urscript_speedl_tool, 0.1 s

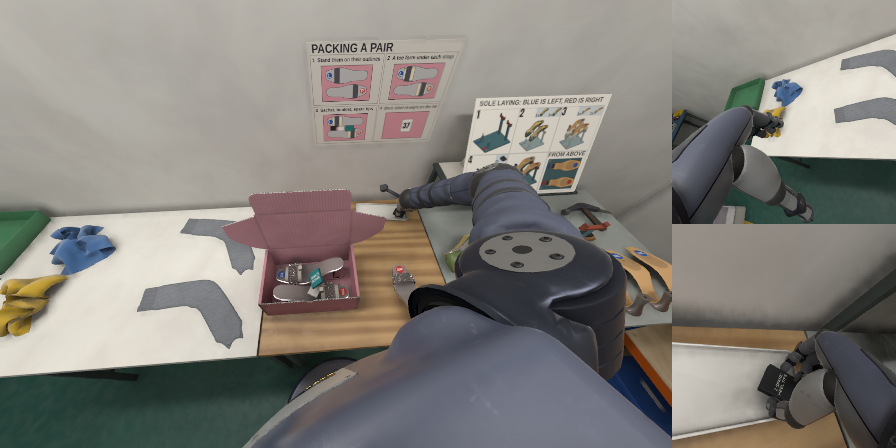R 278 746 634, -9 99 6, 54 0 84, 22, tips 15 21 124, 15 73 125, 6 44 74, -10 40 66, -21 39 60. L -562 283 -30, 0 100 0, 56 0 -83, 96, tips 15 12 123, 21 -106 124, 4 -106 125, -13 -107 122, -28 -104 102. Base. Head -34 53. Camera 765, 0 80 60, 100 0 0

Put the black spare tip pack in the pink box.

speedl(in_tool([0.001, 0.001, -0.004, 0.00, 0.00, 0.00]), a=5) # right
rq_move(211) # right
set_thumb([0.000, 0.000, 0.000]) # right
set_index([0.000, 0.000, 0.000]) # right
set_middle([0.000, 0.000, 0.000]) # right
set_ring([0.000, 0.000, 0.000]) # right
set_little([0.000, 0.000, 0.000]) # right
speedl(in_tool([0.000, 0.000, 0.000, 0.00, 0.00, 0.00]), a=5) # left
rq_move(0) # left
set_thumb([0.000, 0.000, 0.000]) # left
set_index([0.000, 0.000, 0.000]) # left
set_middle([0.000, 0.000, 0.000]) # left
set_ring([0.000, 0.000, 0.000]) # left
set_little([0.000, 0.000, 0.000]) # left
set_base([0.000, 0.000, 0.00])
set_head([0.00, 0.00])
